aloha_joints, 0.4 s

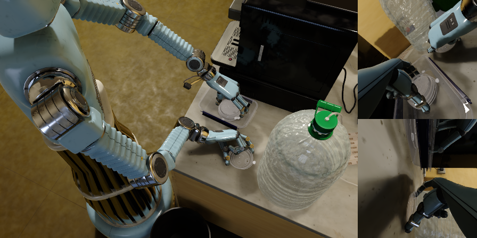R joints 23 21 -65 65 140 71 -121, 496 -207 20, 9 -76 -65, 100 9 4, 51, tips 18 38 130, 24 143 131, 7 69 81, -9 63 73, -21 61 63. L joints 45 25 -75 56 88 -11 -31, 542 -6 35, 0 0 -100, -64 77 0, 91, tips 18 -38 130, 25 -147 129, 7 -144 130, -10 -63 72, -21 -61 63. Torso joints 544. Camera 193 -639 1183, 11 49 -86, 94 -32 -7
[0.779, 0.442, -1.307, 0.969, 1.534, -0.190, -0.549, 0.84, 0.018, -0.038, 0.130, 0.025, -0.147, 0.129, 0.007, -0.144, 0.130, -0.010, -0.063, 0.072, -0.021, -0.061, 0.063, 0.403, 0.360, -1.131, 1.143, 2.448, 1.237, -2.108, 0.47, 0.018, 0.038, 0.130, 0.024, 0.143, 0.131, 0.007, 0.069, 0.081, -0.009, 0.063, 0.073, -0.021, 0.061, 0.063, 0.544]

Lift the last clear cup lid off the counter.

[0.780, 0.441, -1.308, 0.967, 1.534, -0.192, -0.547, 0.85, 0.018, -0.037, 0.130, 0.025, -0.148, 0.129, 0.007, -0.145, 0.130, -0.010, -0.063, 0.072, -0.020, -0.061, 0.063, 0.401, 0.369, -1.126, 1.161, 2.453, 1.237, -2.111, 0.33, 0.019, 0.043, 0.131, 0.025, 0.138, 0.132, 0.007, 0.069, 0.081, -0.009, 0.063, 0.072, -0.020, 0.060, 0.063, 0.544]
